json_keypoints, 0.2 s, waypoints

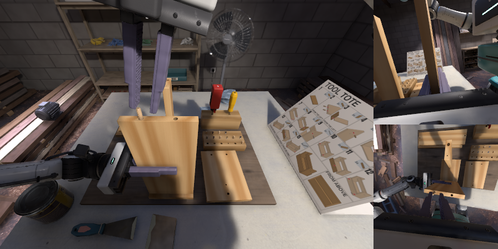R 352 69 395, 0 25 -97, -7 -97 -25, 22. L 353 37 191, -1 -100 1, -100 1 0, 15. Base. Head 0 43. Camera 152 0 528, 73 0 -68, 0 -100 0
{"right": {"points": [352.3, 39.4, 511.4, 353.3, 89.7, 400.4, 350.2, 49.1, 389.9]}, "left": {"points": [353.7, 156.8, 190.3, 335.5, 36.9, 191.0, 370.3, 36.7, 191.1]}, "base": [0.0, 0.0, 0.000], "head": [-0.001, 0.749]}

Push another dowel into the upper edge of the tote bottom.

{"right": {"points": [353.1, 33.3, 503.1, 353.0, 84.6, 392.6, 352.5, 44.0, 381.7]}, "left": {"points": [354.2, 157.6, 187.5, 343.6, 37.6, 188.2, 363.6, 37.5, 188.2]}, "base": [0.2, 0.0, 0.000], "head": [0.002, 0.749]}
